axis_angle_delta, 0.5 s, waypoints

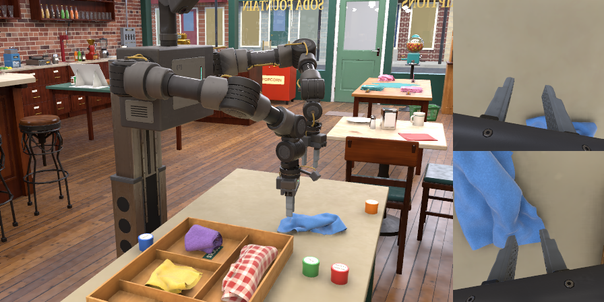R 537 -33 73, 3 1 -100, 20 -98 -1, 31. L 505 260 152, 0 0 -100, 97 -25 0, 40. Base. Camera 1000 -1351 657, -45 85 -26, 88 47 0

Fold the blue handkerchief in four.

right position: -2.4 -0.9 -2.7; rotation: -0.41 0.87 0.28 1.9; gripper: 2.8
left position: 0.0 0.0 0.0
base: 0.0 0.0 0.0
